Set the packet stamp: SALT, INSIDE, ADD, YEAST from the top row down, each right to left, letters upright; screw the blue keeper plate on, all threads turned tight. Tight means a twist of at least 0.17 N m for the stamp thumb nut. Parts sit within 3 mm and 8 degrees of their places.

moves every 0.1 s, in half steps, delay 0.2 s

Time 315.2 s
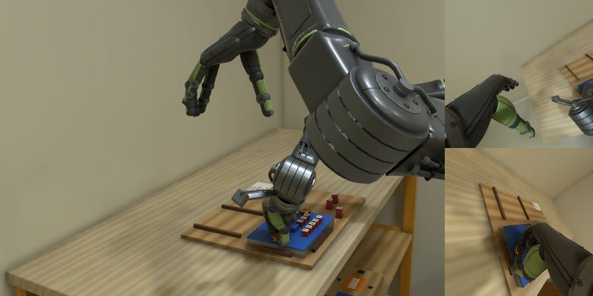C516 R525617483508599512483489598009t513530606i519564609m507543565r490541558l479540552e566555514 L504534435500600500591500459096t515512623i521394624m504394625r487393622l472396602e536525360

R503498504492410489500t500496500e518518570
R502498502494408491500i500502500
R502498500494406491500
R502498498492406489500e531488576
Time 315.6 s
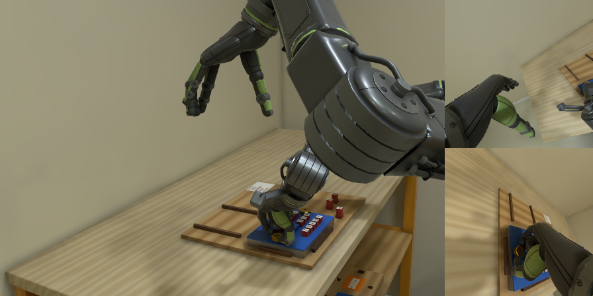C516 R525618484508599513444494583016t514525606i517568609m507543567r490540559l478540553e569558524 L505534436500600500591500459096t515512623i521394624m504394625r487393622l472396602e536525360

R502498500492408487500t502502500i500501499m500500503r500500502l500500502
R502498502492408487500t503504501i500493499m500500507r500500507l501500506
R502498502492406489500t503504500i500494499
R502498500492412491500t502501500e533486549
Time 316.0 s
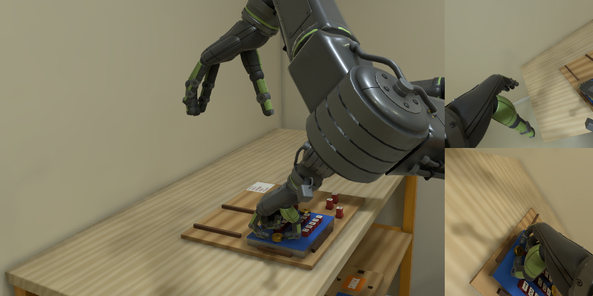C516 R525618484507599513404504526017t514524606i518569609m507543568r490540559l478539554e575555541 L505534435500600500591500459096t515512623i521394624m504394625r487393622l472396602e536525360

R500498502495442495500i500499499
Rt500504498i501495497m500500499r500501499l500500499
R502500502500530502500t501509496i502491495m500500497r500500497l500500497
R504498499503572508500t500512496i502490495e473508462
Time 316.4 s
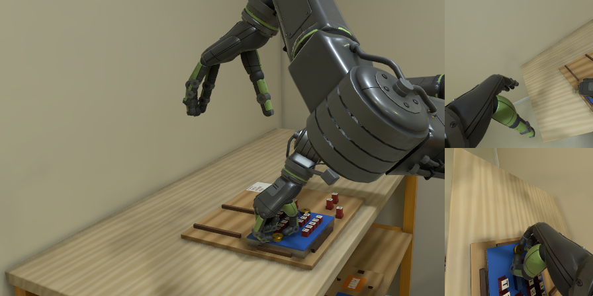C516 R525618484506599513407510465012t517526606i518564608m507543574r490540566l479539559e582552551 L505534436500600500591500459096t515512623i521394624m504394625r487393622l472396602e536525360

R502498500506590511500i502490495m500500497r500500497
R502498498508594511500t501512495i502487494m500500497r500500497l501500498
R500498500508596513500m500500497l501501498e460522424
R500498500506596513500t503511495m500500497r500500497l500501498
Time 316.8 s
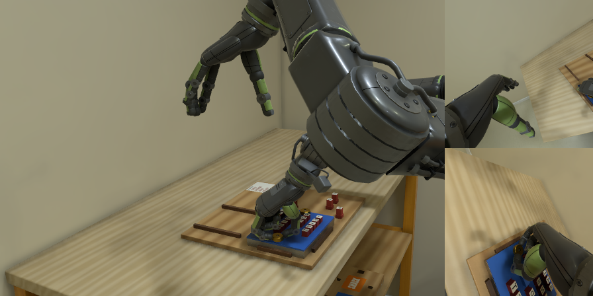C516 R526618484507599513400506507010t516528606i518563608m507543571r491540563l479539556e578554545 L505534435500600500591500459096t515512623i521394624m504394625r487393622l472396602e536525360

R498498500506596513500m500500497r500500497l500500498
R498498502508596511500e475526417
R498500502508596511500t504511496i503486492m500500497r499501497l500500498e473490413
R498500502508590513500t503508497i502489494r500501499e477460423
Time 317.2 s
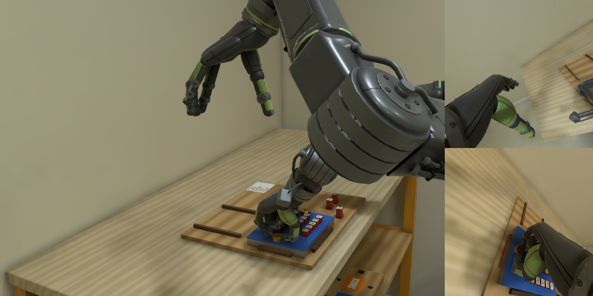C516 R526618484508599512429497571009t515529606i517564609m507543567r491540560l479540554e571560529 L505534435500600500591500459096t515512623i521394624m504394625r487393622l472396602e536525360

R498498502508562509500t502503499i501496498m500500501r500500501l500501500e484462442
Rt501499500i499501500l500500501
R503500506497474496500t501496500i499503500e503512518
R505500505495430493500t501494501i499505500e514524556
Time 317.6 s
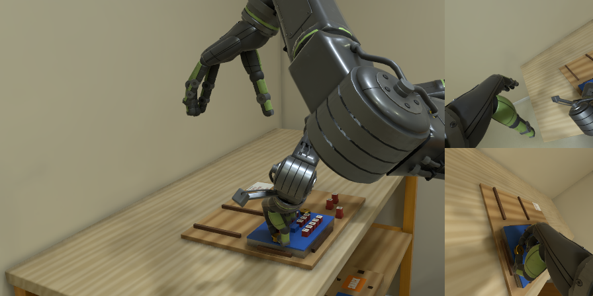C516 R525617483508599513482489598009t513530606i518564609m507543565r491540558l479540552e566555514 L504534435500600500591500459096t515512623i521394624m504394625r487393622l472396602e536525360

R505500503492412491500e521522574
R502498502492408489500t500498500
R502498500494408489500t500500499
R502496498494406489500t501502499i500501499m500500503r500500502l500500502
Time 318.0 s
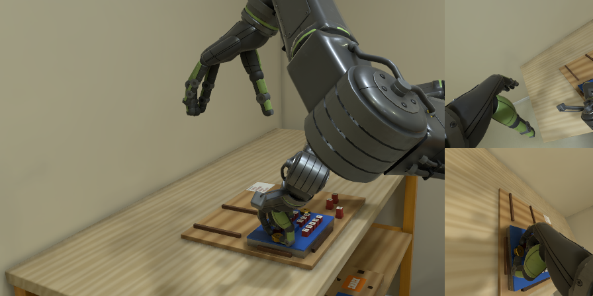C516 R525618484508599513444494583016t514524607i517568609m507543566r491540559l479540553e569558524 L505534436500600500591500459096t515512623i521394624m504394625r487393622l472396602e536525360

R502498500492408489500t502502500i500500499m500500504r500500503l500499504
R502498502492408489500t503504500i501494499m499500507r499500507l500499506
R503498504492406489500t502504500
R502498502492412489500t501499500
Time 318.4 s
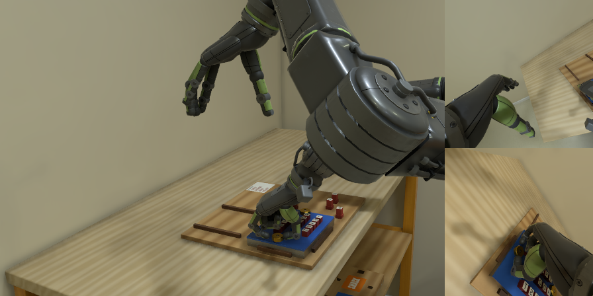C516 R525618483507599513402505518016t515525606i517569608m507543570r491540561l478540556e577554544 L505534435500600500591500459096t515512623i521394624m504394625r487393622l472396602e536525360

R500498502495446495500t500499500i500500499
Rt500503499i500496498m500500499r500501499l501500499
Rt501510497i501491496m501500497r500500497l501500497
Rt501513495i502488494
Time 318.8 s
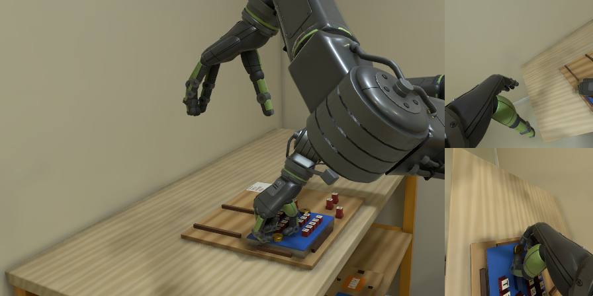C516 R525618484506599513406510467013t517526606i518564608m506543574r490540566l478539560e582552551 L505534436500600500591500459096t515512623i521394624m504394625r487393622l472396602e536525360

Ri502490495m500500497r500500497
R502498500500504500500t501513495i502488495m500500497r500500497l501501498
R502498500500512500500m500500497l501501498
R500500500503536504500i502487494m500500497r500500497l501501498
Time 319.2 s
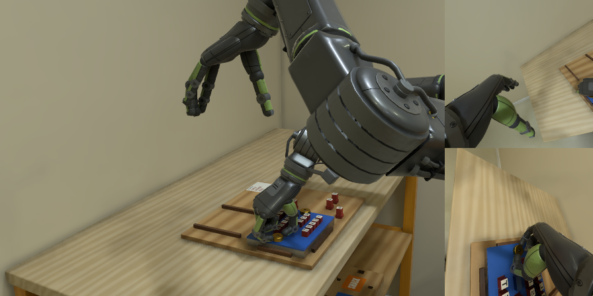C516 R525618484506599513406510467010t517528606i518563607m507543571r490540563l479539557e582553551 L505534435500600500591500459096t515512623i521394624m504394625r487393622l472396602e536525360

R500500500505560507500m500500497r500500497l500500498e476508466
R500500500506578511500
R500500500506590511500m500500497r500501497l500500498e462516435
R500500500506594511500
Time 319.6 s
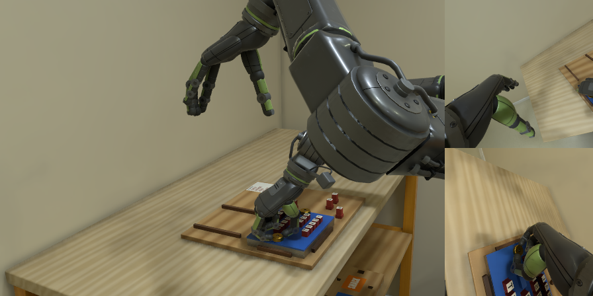C516 R525617484507599513401508492010t517528607i518563608m506543567r490540560l479540554e579553547 L505534436500600500591500459096t515512623i521394624m504394625r487393622l472396602e536525360

R500500500508596513500
R500500500508596513500i503487492m500501499r500501499l500501498e472532418
R498500502508596513500e475524417
R500500502508594511500e476494419
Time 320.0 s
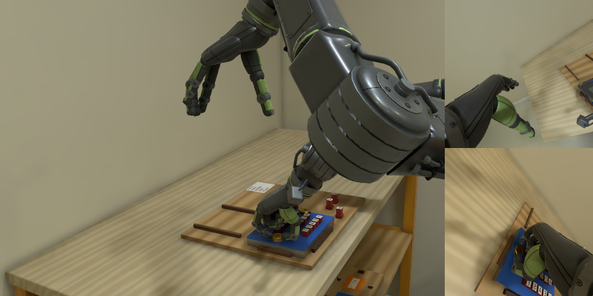C516 R526618483508599512418499557009t515529606i517563609m506543564r490541557l479540552e572558533 L505534435500600500591500459096t515512623i521394624m504394625r487393622l472396602e536525360

R500500502508590511500t504508497i501489494m500501499r500501499e476462421
R498498502508562509500t502503499i500496498m500500499r499500500e484462442
Rt500498501i499501500m500499500r500499500l500500501
R504498501498492498500t501496501i500503500m500499501r500499501e501508504
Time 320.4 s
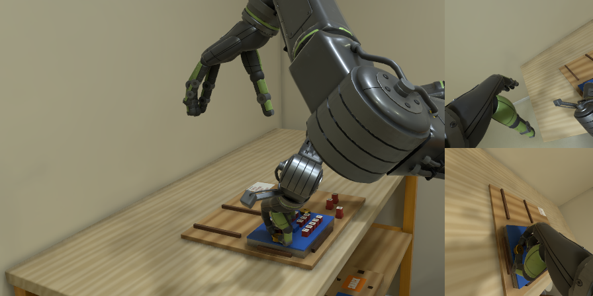C516 R526618483508599512474491596009t514530606i518564609m506544563r490542557l478541551e567557516 L505534435500600500591500459096t515512623i521394624m504394625r487393622l472396602e536525360

Rt500494500i499504500
hold
Rt500500499i499503500
R504498501500502502500i499503500
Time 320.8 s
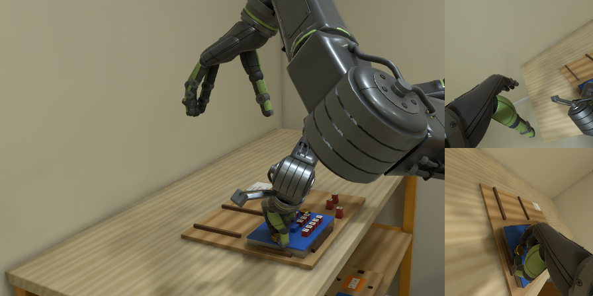C516 R525617483508599512479490597013t514526607i518566609m506544563r490541557l478541552e566556515 L504534436500600500591500459096t515512623i521394624m504394625r487393622l472396602e536525360

hold
R505498503500504500500i500503501
R507496505500506500500e497492492
R507498503498478498500e503498518
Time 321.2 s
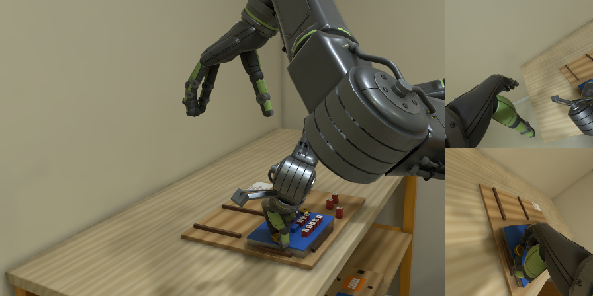C516 R525617483508599512480489597015t514526606i517568608m506544564r490541557l478541552e566556515 L504534435500600500591500459096t515512623i521394624m504394625r487393622l472396602e536525360

R505500503495440495500e510514545
R503500504492426491500e516520560
R502498502493426493500t501499500i499500499m500500504r500500503l500500501
R502498502491428495500t502499501i499499499m500500506r500500504l501498505e516476558
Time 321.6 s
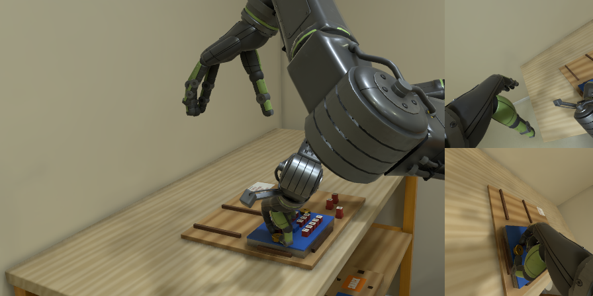C516 R526617483507599513461491592016t514526606i517570609m506544564r490541557l478541552e567557520 L505534435500600500591500459096t515512623i521394624m504394625r487393622l472396602e536525360

R502500502491428495500t503499501i500499499m500499507r500499503l500499504
R502500502493430495500t502500500i500499499m500500506r500501504l500499502e527490564
R502498502493432495500m500500505r500501504l500500502
R502498502495452497500
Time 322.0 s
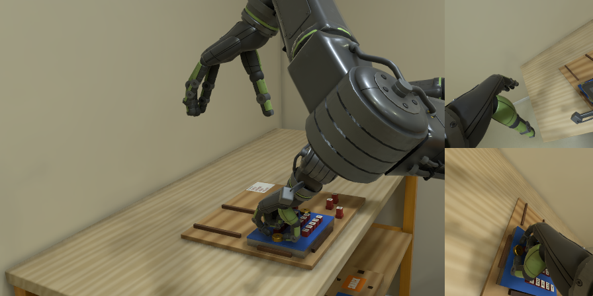C516 R526618484506599511418499557016t515525607i517570608m506543569r490541561l478540555e572554534 L505534435500600500591500459096t515512623i521394624m504394625r487393622l472396602e536525360

Rr500500502
Rt501500500r500499501l500500502
hold
Rr500499501
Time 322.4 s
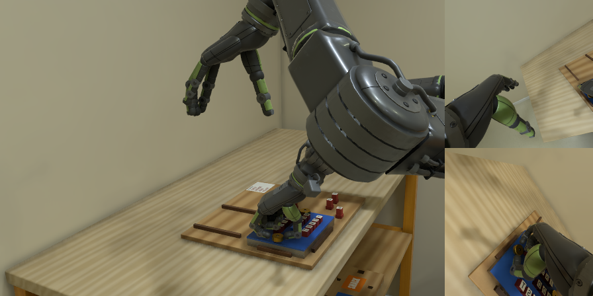C516 R526618484505599510403502525016t516525606i517569608m506543574r490541565l478540557e576553542 L505534436500600500591500459096t515512623i521394624m504394625r487393622l472396602e536525360

R504498501500502500500l501500501
R504498499500504500500t500503500i500496500l501499501
R504498499500504500500t500509500i501492500
Rt500506498i501494498m500500499r500500499l500500499
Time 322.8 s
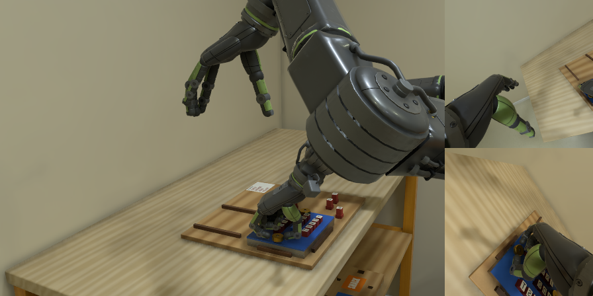C516 R526618484505599510404502527016t517525606i517569608m506543574r490540566l478540559e576553542 L505534435500600500591500459096t515512623i521394624m504394625r487393622l472396602e536525360

Rt500505500i500499500m500501500r499500500l500501500
Rt500503498i501494497m500500499r500500499l500500499
Rt501509496i502487494m500500497r500500497l500500498
Rt502515492i504482490
R502498500500510502500m500500497r500500497l501501497
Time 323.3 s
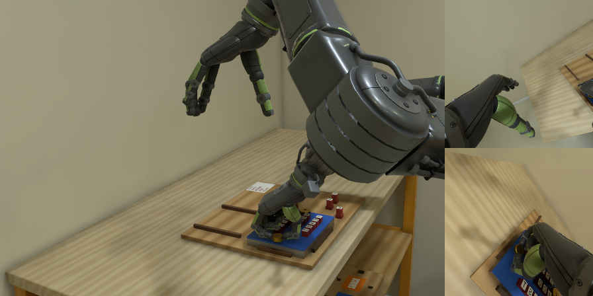C516 R526618483505599510404503528009t517530606i517565608m506543573r490540565l479539559e576554542 L505534435500600500591500459096t515512623i521394624m504394625r487393622l472396602e536525360

R504498499500522502500t502518492i502481490m500500497r500500497
R503498495500528502500t503519491m500500497l501501498
R503498495503530504500m500500497r500500497l500500498
R504500497503530504500m500500497l500500498
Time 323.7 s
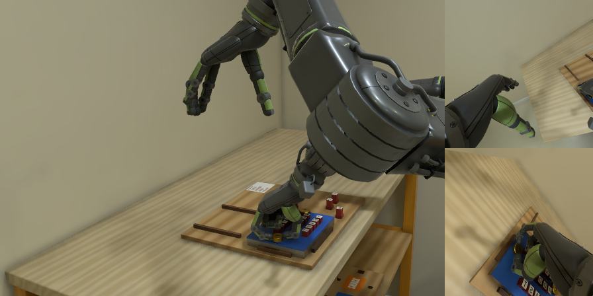C516 R526618484505599510408501538009t515529607i526563608m506543569r490540561l479540556e575554540 L505534436500600500591500459096t515512623i521394624m504394625r487393622l472396602e536525360

R504500497500530502500t506518490m500500497r500501497l500500498
R504500497500530502500
R504500497500530502500i497482488m500501497r500501498l500501498e489508471
R504500497503530504500
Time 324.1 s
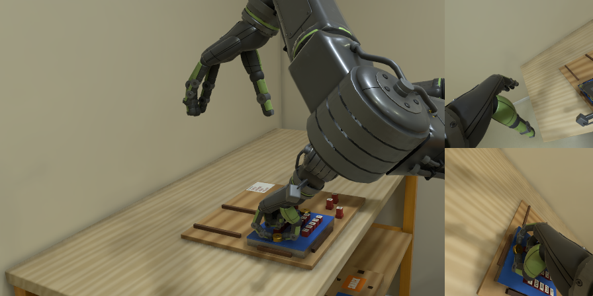C516 R526617484505599510420498560008t516530607i525563609m506543565r490541558l479540553e572557534 L505534435500600500591500459096t515512623i521394624m504394625r487393622l472396602e536525360

R504500497503530504500t505518490r499501499
R504500501502520502500t503517491i504481488m500501499l500501499
hold
Rt502517492r500501499 L505496503
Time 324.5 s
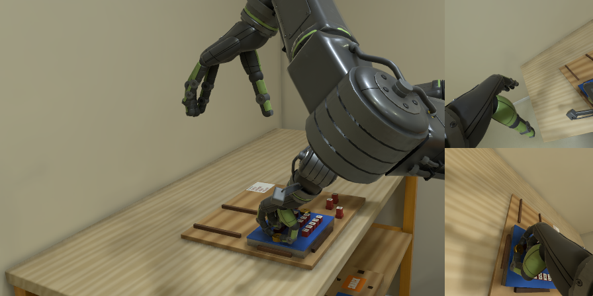C516 R526618483506599510433496574009t519530606i517565609m506544563r490541557l478541552e570559529 L504534435500600500591500459096t515512623i521394624m504394625r487393622l472396602e536525360

hold
Rt501515494i503483491
R502498500500504500500t500506498i501492497e497492494
Rt500499500i500501500r500499501e494486491
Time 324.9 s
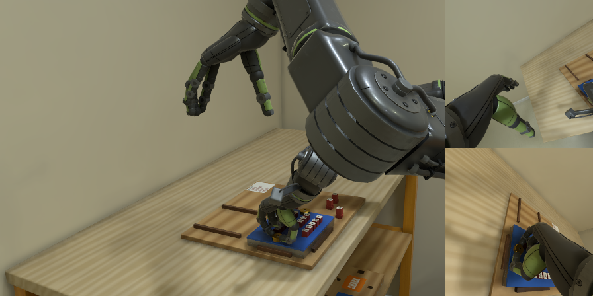C516 R526618483506599510434496575010t520530606i517565609m506545563r490542556l478542551e570559529 L505534435500600500591500459096t515512623i521394624m504394625r487393622l472396602e536525360

R502498500500476498500t500497500i500503500
R502498500499438494500t500495500i499505500
R502496500497420492500e522472559
R502496502496420490500t500498500i500503500m500500501l500500501
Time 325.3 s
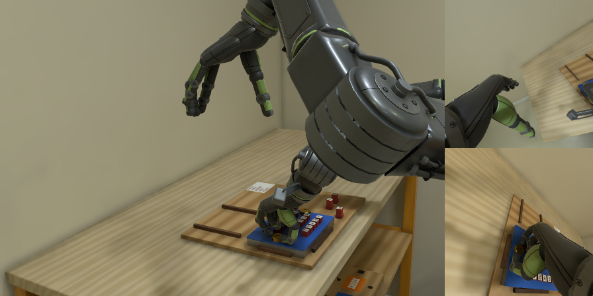C516 R526618483507599510425498566013t520528606i517567609m506545563r490541557l478542551e570557530 L504534435500600500591500459096t515512623i521394624m504394625r487393622l472396602e536525360

R500496502496422490500t499500500i500501499m500499505r500498503l500499501e528474556
R500498500496424490500t498503500i501494498m500498512r500499509l501497509
R502496500496424490500t498505501l501497508
R502496500494426491500
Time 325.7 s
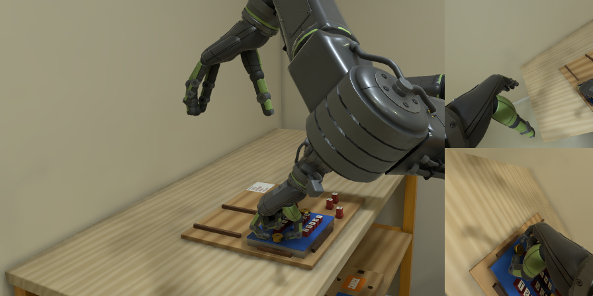C516 R526617483507599512401506511017t519525606i517570609m506544565r490540558l478541552e576551542 L505534436500600500591500459096t515512623i521394624m504394625r487393622l472396602e536525360

R502496502495450495500i500499500
R502496502498480500500t500499500e508496511
Rt500501498i501496498m500500499l500500499
Rt500505496i502491496m500500497r500500497l501500498
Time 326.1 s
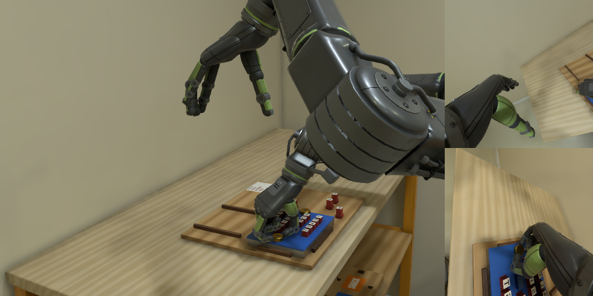C516 R526617483507599513406511468010t518530607i517565608m506543574r490540566l479539560e581549550 L505534436500600500591500459096t515512623i521394624m504394625r487393622l472396602e536525360

R502500502t501511495i503486494l501500497
Ri502487494m500500497r500500497
Rt501512495m500500497r500500497l501500497
Rm500500497r500500497
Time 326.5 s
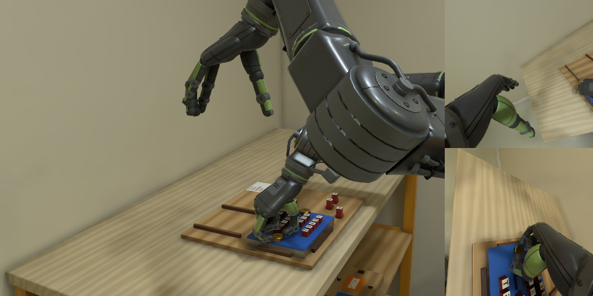C516 R526617483506599513406510468010t518529606i519564608m506543571r490540563l479539557e581548550 L505534435500600500591500459096t515512623i521394624m504394625r487393622l472396602e536525360

R503500504500504500500m500500497l500500498
R503500504500510500500m500500497r500500497l500500498
R503500504503530504500
R503500504503554508500m500500497r500501497l500501498e478504469
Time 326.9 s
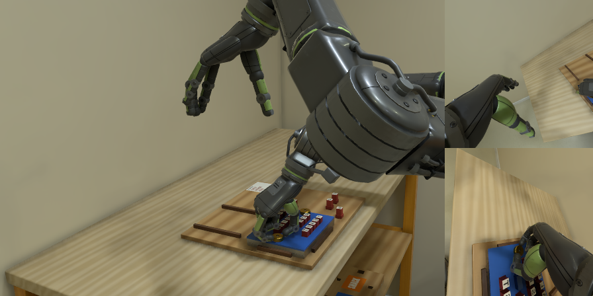C516 R526617483507599513405510470010t518529607i518564608m507543568r490540560l479539555e581548550 L505534435500600500591500459096t515512623i521394624m504394625r487393622l472396602e536525360

R503500504506576509500
R503500504508588511500
R503500504508594511500m500501498r500501499l500501499
R503500504506594513500e467524427
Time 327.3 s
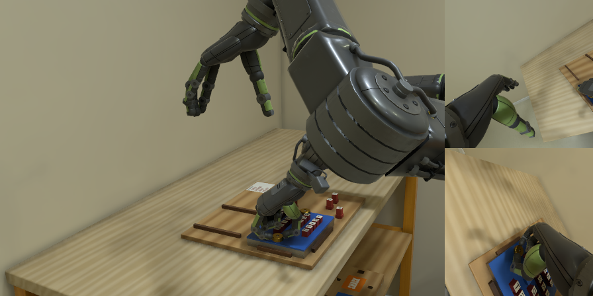C516 R526617483508599513401506514010t518529606i517564608m507543565r490541558l479540552e577550544 L505534435500600500591500459096t515512623i521394624m504394625r487393622l472396602e536525360

R502498502508594513500
R504498501508592511500i503487493m500501499r499501499l500501499e481554424
R504500501506574509500
R504500501505548505500e491508459
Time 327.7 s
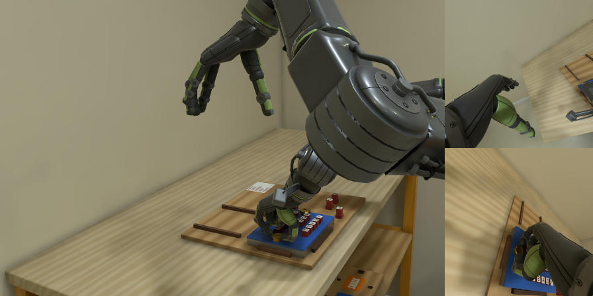C516 R526617483507599512441494581010t515529606i518564608m507544563r490542557l478541551e569559525 L505534435500600500591500459096t515512623i521394624m504394625r487393622l472396602e536525360

R502498502498478498500e503488518
hold
hold
hold
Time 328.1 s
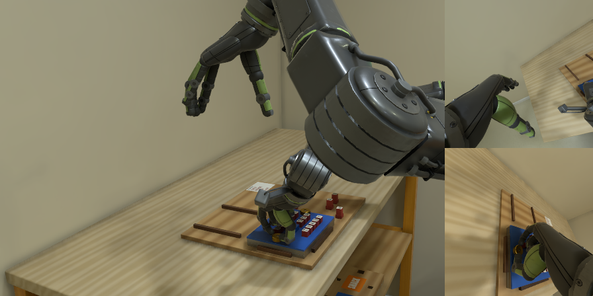C516 R526617483507599512444494582010t517529606i519564608m507545563r490542556l478542551e569560524 L505534435500600500591500459096t515512623i521394624m504394625r487393622l472396602e536525360

hold
R500500498502504500500t501506498i500493497
R500500498502500500500t501500500i500499500
R500502500496460499500t500498500i500502500
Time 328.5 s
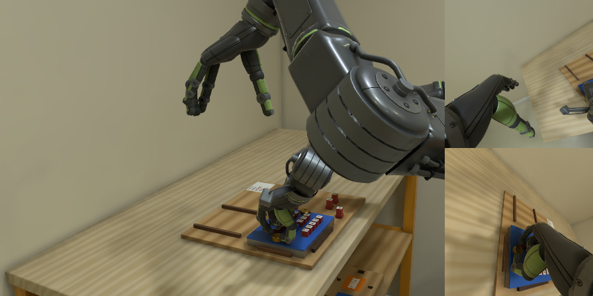C516 R526617483508599512443494582010t517529606i519564608m507545563r490542556l478542551e569560525 L505534435500600500591500459096t515512623i521394624m504394625r487393622l472396602e536525360

R500504502489418496500t500495501i500504500
R503502504490404492500t500496500i500504500e531470584
R502498502493410493500
R502496500495444497500
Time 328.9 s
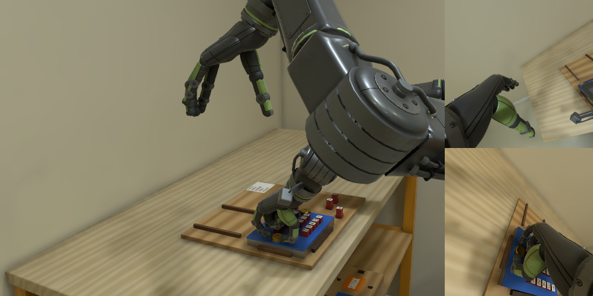C516 R525618483506599511412500548016t516526607i519567608m507545563r490542556l478542551e573556536 L504534435500600500591500459096t515512623i521394624m504394625r487393622l472396602e536525360

Ri500501500m500500501
R504496497500496500500m500499502r500499501l500499501
Ri499500500m500499505r500497503
R502498502m500498507r500499506l501498505
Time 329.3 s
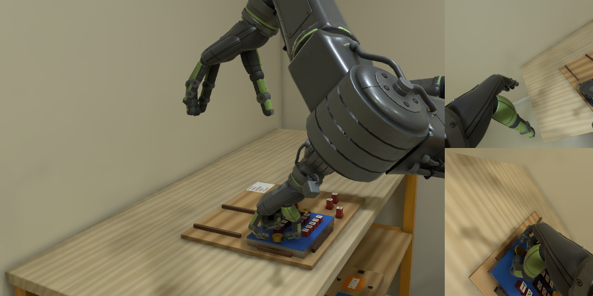C516 R525618483505599511403503525017t517525606i519569608m507545563r490542556l478542551e576554542 L505534435500600500591500459096t515512623i521394624m504394625r487393622l472396602e536525360

R503498504500502500500m500499507r500499505l501499504
R505498503500504500500i499500499m500500506
R504498501500504502500t501512500i501489499m500501504r500500505l500499505
Rt501504499i500495498r500500503l500499504
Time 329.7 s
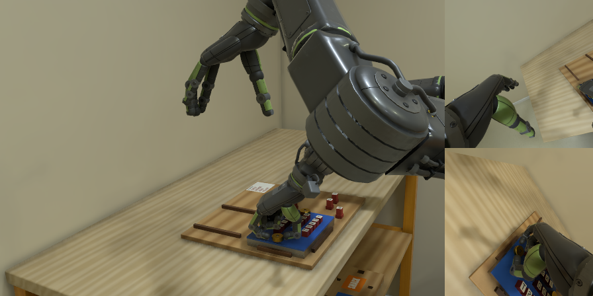C516 R525618483506599511403503526016t517525606i518569608m507543571r490540562l478540555e576554542 L505534435500600500591500459096t515512623i521394624m504394625r487393622l472396602e536525360

Rt501503500i500496500r500500503
Rt501502498i501496498
Rt501509496i502490495m500500497r500501498l501501498
Rt501510496i502490495r500500497
R502498500500506500500t501507497i501493497m500500497l501501497
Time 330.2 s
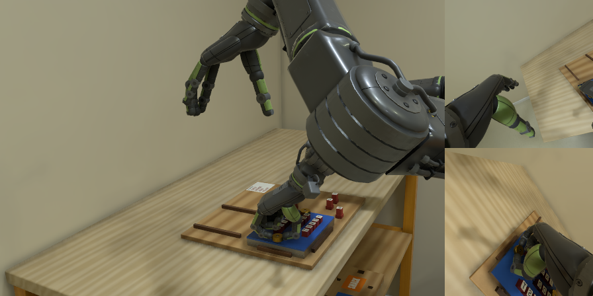C516 R526618483505599511404502527011t517528606i518564608m507544574r490540566l478539559e576554541 L505534435500600500591500459096t515512623i521394624m504394625r487393622l472396602e536525360

R502498500500518502500t501508497i501492496m500500497r500500497l501501497
R502498500501528504500m500500497r500500497e488502478
R502498500501530504500t502509496i502490495m500500497l500500498
R504498501502530502500t503511495i502488494m500500497r500501497l500500498
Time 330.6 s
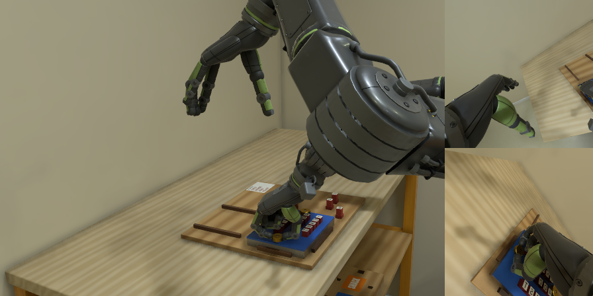C516 R526618483505599511406501535010t516529607i518564608m507544570r490540562l479540556e575555540 L505534435500600500591500459096t515512623i521394624m504394625r487393622l472396602e536525360

R504498501502530502500t504513494i502487493m500500497l500500498
R504498501503530504500t504515493i502485492m500500497r500501497l500501498
R504498501503530504500t505516492i502483491m500500497l500501498
R504498501500526502500t506516491m500501498r500501498
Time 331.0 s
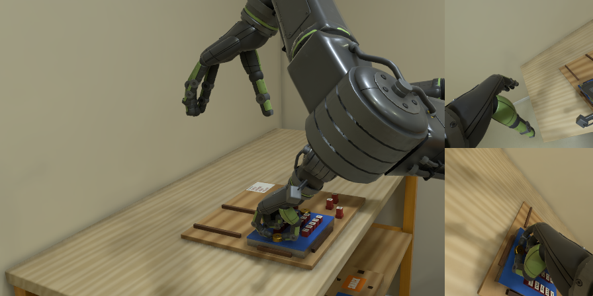C516 R525618483506599511417499555010t514529606i519564608m507544566r490541559l479540553e572556535 L504534435500600500591500459096t515512623i521394624m504394625r487393622l472396602e536525360

R504498501500518502500t507516491m500501498l500501499
R507498503500514502500i503483490r500501499
R504498501500496500500
hold
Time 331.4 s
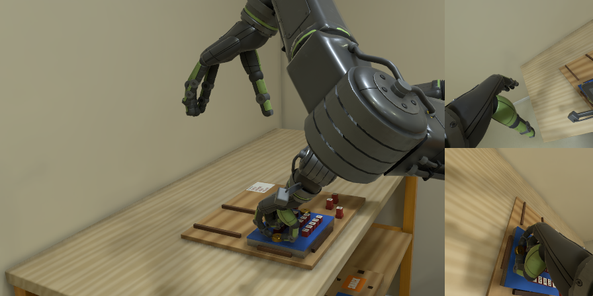C516 R525618483505599510427497568010t512530606i518564608m507545563r490542557l478542551e571558530 L504534435500600500591500459096t515512623i521394624m504394625r487393622l472396602e536525360

hold
hold
Rt507516491r500501499
Rt504510496i500489495
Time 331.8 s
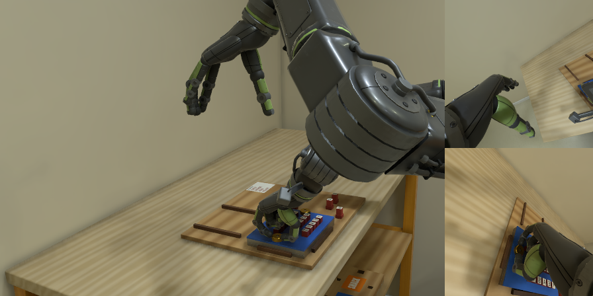C516 R526617483505599511425497566010t514530606i520564608m507545563r490542556l478542551e571558531 L505534436500600500591500459096t515512623i521394624m504394625r487393622l472396602e536525360

Rt501502499i500498499r500499500
Rt500498500i500502500r500499500
Rt500496500i501504500
Rt500494502i500505500
Rt500496500
Rt501498500i498502500m500499505r500498503l501498502
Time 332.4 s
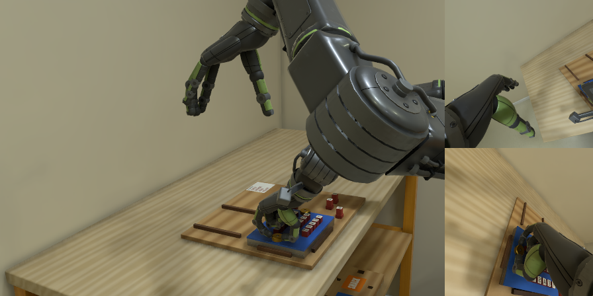C516 R526618483506599510425497566014t514527606i520567608m507545563r490542556l478542551e571558531 L505534435500600500591500459096t515512623i521394624m504394625r487393622l472396602e536525360

Rt502500499m500498507r500499506l500499502
R502496502t503500500i498500500m500499508r500499505l501498505
R502492502m500500506l500499504
R502482502m500500505r500501504
